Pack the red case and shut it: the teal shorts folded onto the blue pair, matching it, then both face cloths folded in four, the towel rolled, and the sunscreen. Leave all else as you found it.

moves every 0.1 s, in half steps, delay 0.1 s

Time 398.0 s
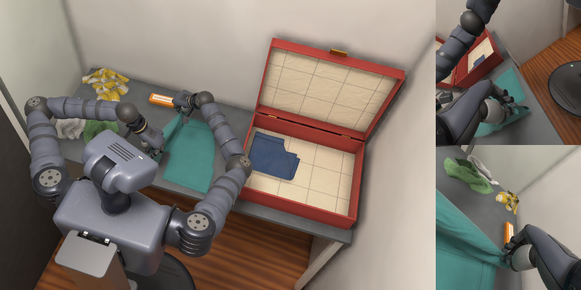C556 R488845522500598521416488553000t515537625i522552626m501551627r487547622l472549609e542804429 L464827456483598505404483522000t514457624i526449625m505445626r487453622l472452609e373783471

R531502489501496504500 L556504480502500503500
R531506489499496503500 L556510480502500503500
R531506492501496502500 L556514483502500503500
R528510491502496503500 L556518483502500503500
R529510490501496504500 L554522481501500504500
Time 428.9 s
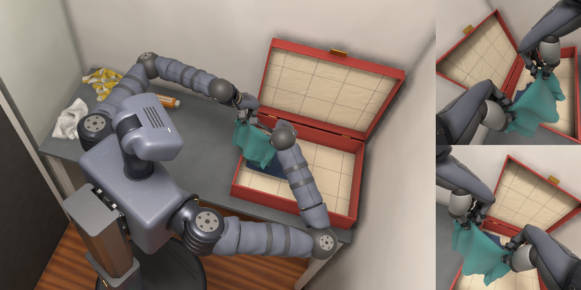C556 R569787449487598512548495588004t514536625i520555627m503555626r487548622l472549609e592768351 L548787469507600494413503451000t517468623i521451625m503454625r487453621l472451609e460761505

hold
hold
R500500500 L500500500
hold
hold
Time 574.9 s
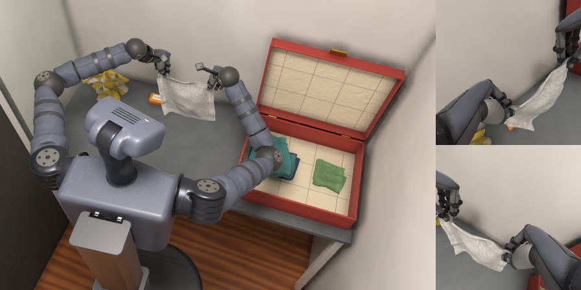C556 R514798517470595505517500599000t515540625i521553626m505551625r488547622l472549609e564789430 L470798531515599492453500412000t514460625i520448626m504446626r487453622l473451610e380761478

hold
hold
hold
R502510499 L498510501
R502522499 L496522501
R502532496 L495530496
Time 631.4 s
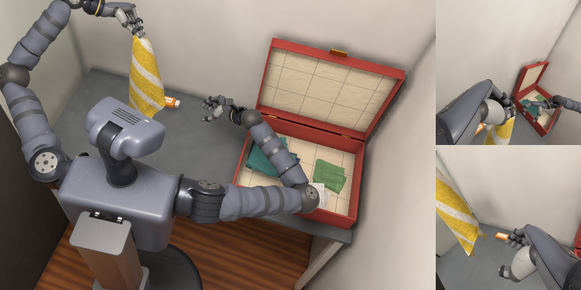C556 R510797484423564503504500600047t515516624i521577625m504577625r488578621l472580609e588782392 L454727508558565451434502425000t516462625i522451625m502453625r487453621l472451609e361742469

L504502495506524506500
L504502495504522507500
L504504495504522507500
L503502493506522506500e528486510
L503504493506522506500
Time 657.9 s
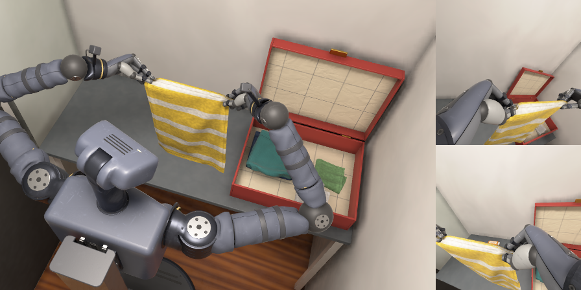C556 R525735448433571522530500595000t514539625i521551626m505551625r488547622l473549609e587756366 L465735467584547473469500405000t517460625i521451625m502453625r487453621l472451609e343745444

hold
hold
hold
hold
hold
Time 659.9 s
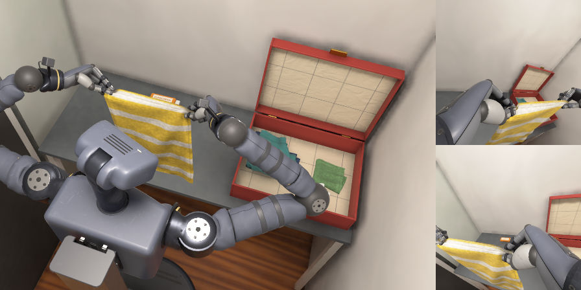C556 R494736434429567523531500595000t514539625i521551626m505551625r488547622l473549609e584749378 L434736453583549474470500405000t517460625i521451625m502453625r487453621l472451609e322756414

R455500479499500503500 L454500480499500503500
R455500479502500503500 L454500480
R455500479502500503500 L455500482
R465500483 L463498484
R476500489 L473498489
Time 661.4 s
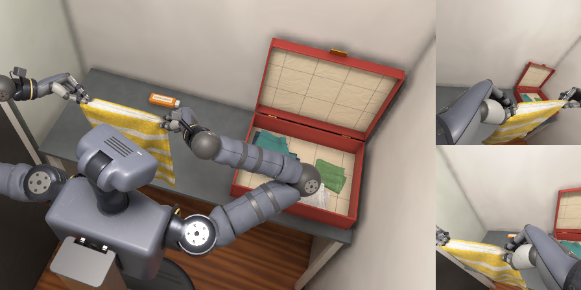C556 R479741427427565523530500595000t514539625i521551626m505551625r488547622l473549609e578747387 L419741446582550473470500405000t517460625i521451625m502453625r487453621l472451609e318768400

R500554500e502550499 L498552501e500548493
R500546500e502546499 L498544501e501544497
R500540500e502542499 L500542500e500542500
R502534499e500540500 L500536500e501542504
R502524499e498530501 L500524500e501534509
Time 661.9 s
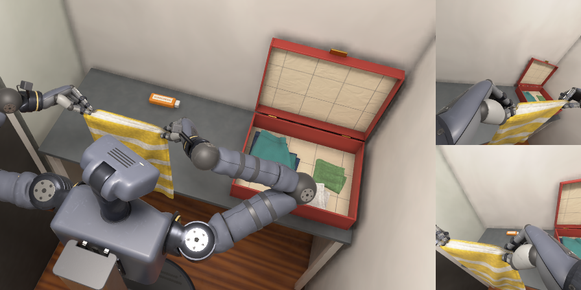C556 R479754427427565523530500595000t514539625i521551626m505551625r488547622l473549609e579760387 L419754447582550473470500405000t517460625i521451625m502453625r487453621l472451609e318780399

hold
hold
hold
L499500498
R500500500
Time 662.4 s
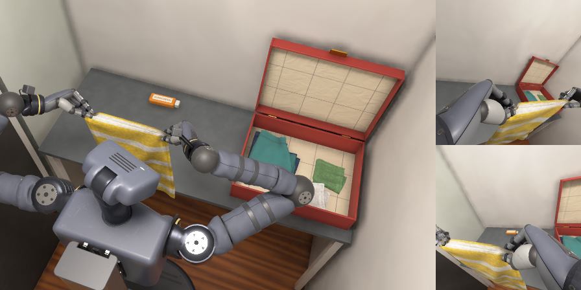C556 R479756427427565523530500595000t514539625i521551626m505551625r488547622l473549609e578761387 L419756446582550474470500405000t517460625i521451625m502453625r487453621l472451609e318782400

L498500501
hold
hold
hold
hold
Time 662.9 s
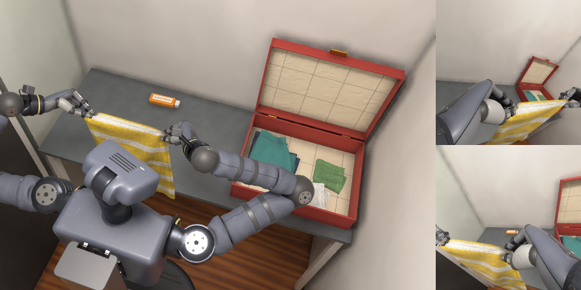C556 R479756427427565523530500595000t514539625i521551626m505551625r488547622l473549609e578761387 L419756447582550473470500405000t517460625i521451625m502453625r487453621l472451609e318782400

hold
hold
hold
hold
hold
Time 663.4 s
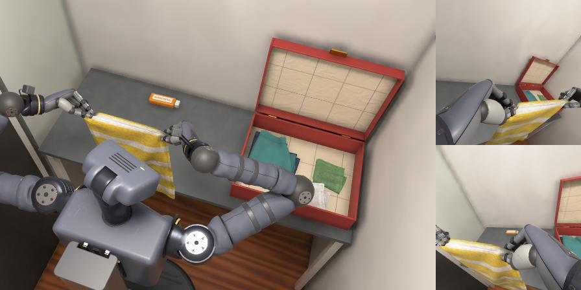C556 R479756427427565523530500595000t514539625i521551626m505551625r488547622l473549609e578761387 L419756447582550473470500405000t517460625i521451625m502453625r487453621l472451609e318782400

hold
hold
hold
hold
hold
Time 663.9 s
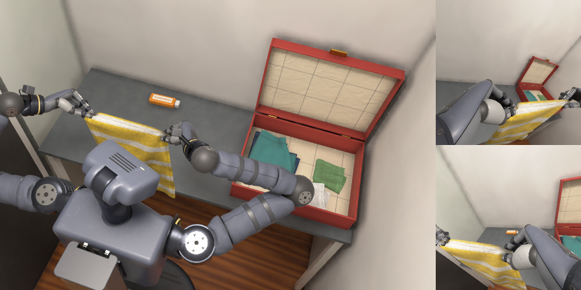C556 R479756427427565523530500595000t514539625i521551626m505551625r488547622l473549609e578761387 L419756447582550473470500405000t517460625i521451625m502453625r487453621l472451609e318782400

hold
hold
hold
hold
hold
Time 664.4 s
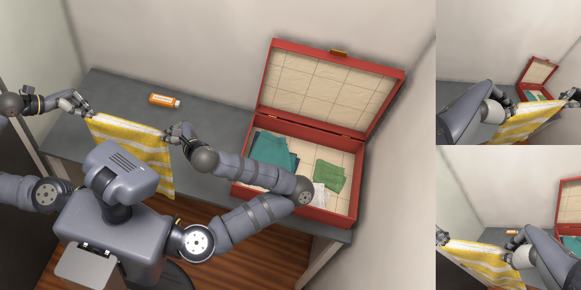C556 R479756427427565523530500595000t514539625i521551626m505551625r488547622l473549609e578761387 L419756447582550473470500405000t517460625i521451625m502453625r487453621l472451609e318782400

hold
hold
hold
hold
hold
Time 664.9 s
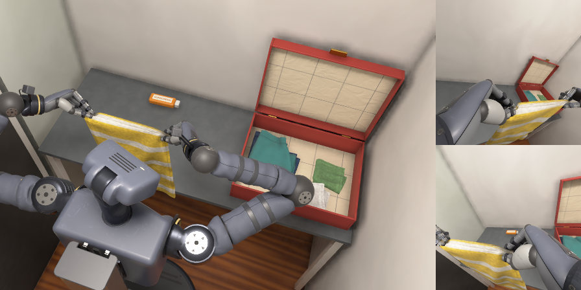C556 R479756427427565523530500595000t514539625i521551626m505551625r488547622l473549609e578761387 L419756447582550473470500405000t517460625i521451625m502453625r487453621l472451609e318782400

hold
hold
hold
hold
hold
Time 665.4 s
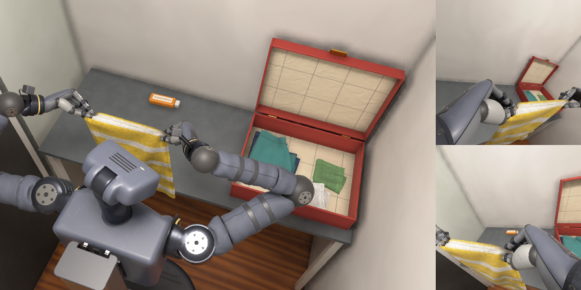C556 R479756427427565523530500595000t514539625i521551626m505551625r488547622l473549609e578761387 L419756447582550473470500405000t517460625i521451625m502453625r487453621l472451609e318782400

hold
hold
R504508507 L503510508
R505520516 L504520517
R509532525 L506532527
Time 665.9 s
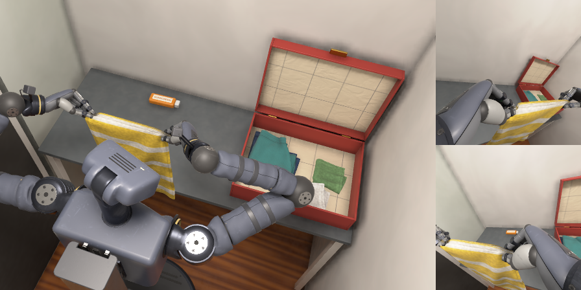C556 R479758429427565523530500595000t514539625i521551626m505551625r488547622l473549609e579763387 L419758448582550473469500405000t517460625i521451625m502453625r487453621l472451609e318782400

R512540533501500502500 L509540535
R513542537 L511542538
R513542537500500500500 L513542537501498502500
R514542539499500498500 L513542537502498503500
R514542539 L511540538
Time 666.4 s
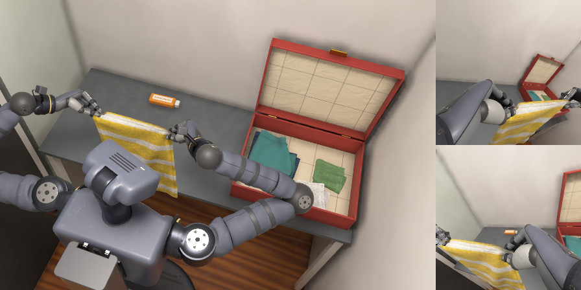C556 R483769439427565523530500595000t514539625i521551626m505551625r488547622l473549609e581773386 L422769458582551474470500405000t517460625i521451625m502453625r487453621l472451609e318780402

R514540539499500498500 L511540538501500502500
R514540539499502496500 L512540540502500503500
R514538539 L512540540
R514538539501500497500 L512538540501498504500
R514538539499500496500 L511538538503498505500
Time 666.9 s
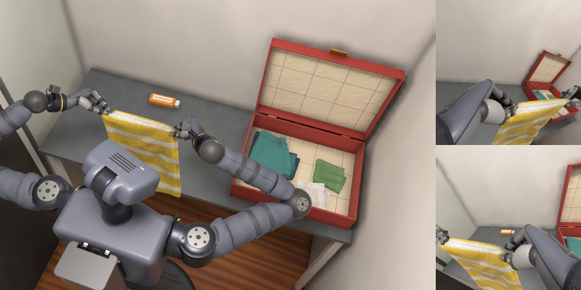C556 R486780450429567523530500595000t514539625i521551626m505551625r488547622l473549609e581781386 L426780469581553474470500405000t517460625i521451625m502453625r487453621l472451609e320778409

R514538539499500496500 L512538540503500505500
R512538540501500494500 L512538540503500505500
R513538542501502494500 L512538540503498505500
R513538542501500494500 L512538540503498505500
R515536541501500494500e494512506 L512536540505500504500
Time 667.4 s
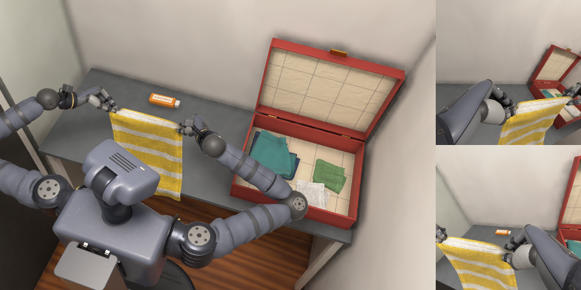C556 R490791461433570523530498595000t514539625i521551626m505551625r488547622l473549609e580787388 L429791480578558476470502405000t517460625i521451625m502453625r487453621l472451609e323778417

R515536541499502496500e496508505 L513536542505500504500
R513536542499502496500 L513538542503498505500
R512536540501500494500 L512538540503498505500
R512538540501500494500 L512538540
R513536542501500494500 L513536542503500505500
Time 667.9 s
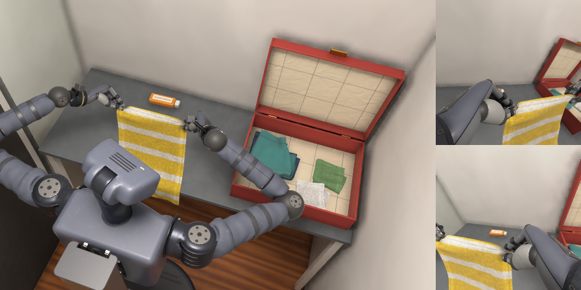C556 R493801472436574523530496595000t514539625i521551626m505551625r488547622l473549609e578791390 L433801491576561478470504405000t517460625i521451625m502453625r487453621l472451609e328778427

R515536541501500494500 L513536542503500505500
R515536541501500494500 L513536542505498504500
R513536542501502494500 L513536542505498504500
R513536542501502494500 L513536542505500504500
R513536542501500494500 L513536542505500504500e524504532
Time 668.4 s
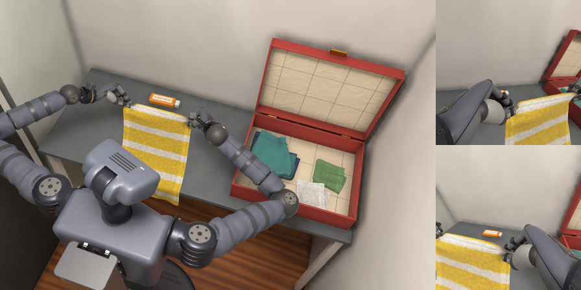C556 R497812484441577524530494595000t514539625i521551626m505551625r488547622l473549609e575795394 L437812503574565481469506405000t517460625i521451625m502453625r487453621l472451609e334780436

R515534541504500495500 L513536542504498502500e524504530
R515534541504502495500e488508515 L513534542507498503500
R515536541504502495500 L512536540507498503500
R513534542504500495500 L511536543507498503500
R513536542502500496500 L514534543
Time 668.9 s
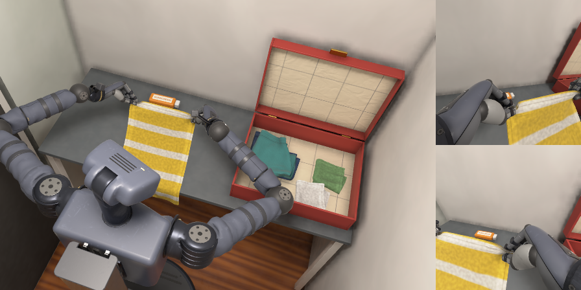C556 R501822495444579526530490595000t514539625i521551626m505551625r488547622l473549609e571799398 L440822515572568485470510405000t517460625i521451625m502453625r487453621l472451609e341783444

R514536543502502496500 L514534543504500502500
R513536542503502493500 L513536542505500504500
R513534542503500493500 L512536540507498503500
R513534542504500495500 L512536540507498503500
R513536542506502494500 L513536542509498503500
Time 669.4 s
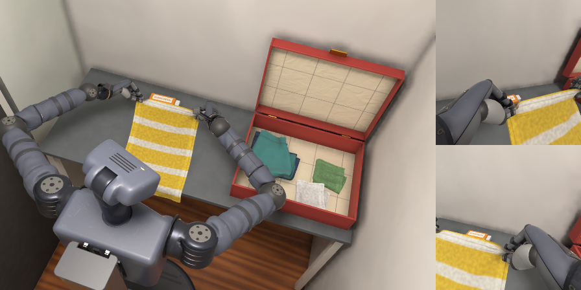C556 R504832507448581528530486595000t514539625i521551626m505551625r488547622l473549609e566802403 L444832526570570488470514406000t517460625i521451625m502453625r487453621l472451609e350790451

R515536541506502491500e480508518 L513536542509498503500
R514534539506502491500e480506518 L512534540509498503500
R509526532506502494500 L509528532509498503500
R507520522504502495500 L507520524
R505508511 L503510512503500501500
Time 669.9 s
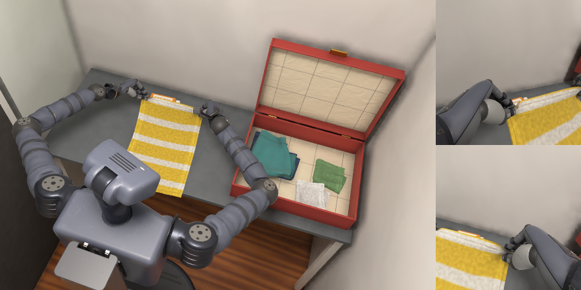C556 R507840517454583532530480593000t514540625i521551626m505551625r488547622l473549609e561805407 L447840536569572494471520407000t517460625i522451625m502453625r487453621l472451609e358797455

hold
hold
hold
hold
R502506499502500496500 L499506498504500499500
R501514497507500493500 L499512496509500499500
